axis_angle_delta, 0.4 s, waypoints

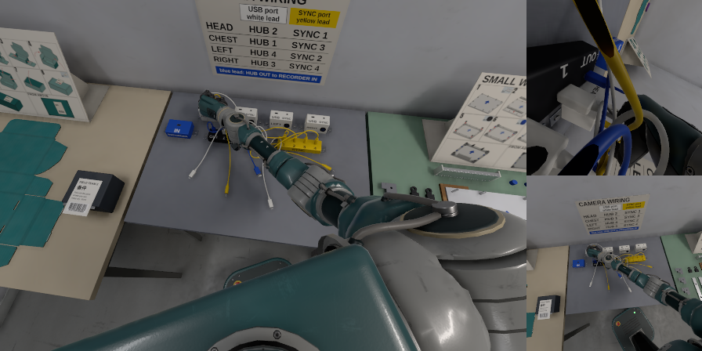R 739 -38 97, 91 -30 -28, 31 95 0, 0, tips 18 35 106, 18 55 108, 7 45 63, -10 43 56, -22 42 50. Base. Head -18 65. Camera 111 -21 741, 39 -13 -91, -31 -95 0

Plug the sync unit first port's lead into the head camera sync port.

position: -0.3 0.0 -1.2; gripper: 0.1; thumb: 0.1 1.0 -0.5; index: 0.2 -1.0 -0.6; middle: 0.0 0.0 0.0; ring: 0.0 0.0 0.0; little: 0.1 0.0 0.1
base: 0.0 0.0 0.0
